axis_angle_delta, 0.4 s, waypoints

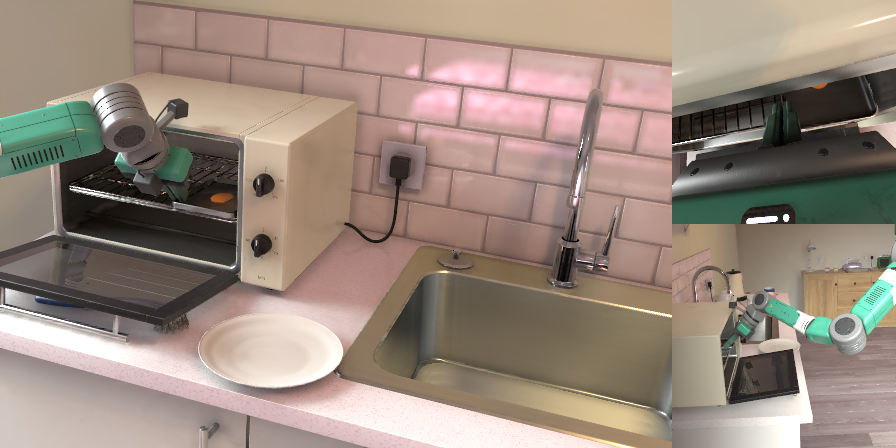R 652 -104 137, 70 -2 -72, -3 -100 0, 2. Base. Camera -478 -704 593, 89 26 -36, 30 -95 7

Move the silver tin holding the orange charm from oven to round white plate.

position: -0.5 0.1 0.0; rotation: -0.38 0.92 0.00 0.2; gripper: 0.0
base: 0.0 0.0 0.0
